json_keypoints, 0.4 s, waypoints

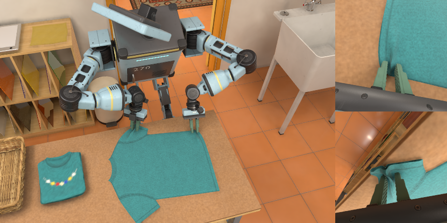R 376 -154 816, 21 -14 -97, 57 82 0, 17. L 473 146 817, 51 -5 -86, -11 -99 -1, 17. Base. Camera 1370 -240 2048, -64 17 -75, 26 97 0
{"right": {"points": [351.2, -137.3, 932.0, 365.4, -169.6, 815.9, 386.4, -139.3, 815.9]}, "left": {"points": [412.4, 151.7, 920.3, 471.5, 127.5, 817.1, 475.4, 164.0, 817.3]}, "base": [0.0, 0.0, 0.000]}

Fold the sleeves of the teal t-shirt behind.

{"right": {"points": [356.7, -131.2, 924.1, 373.4, -159.1, 807.7, 389.4, -135.9, 807.9]}, "left": {"points": [413.2, 145.1, 914.9, 471.8, 125.0, 811.2, 474.7, 152.7, 811.3]}}
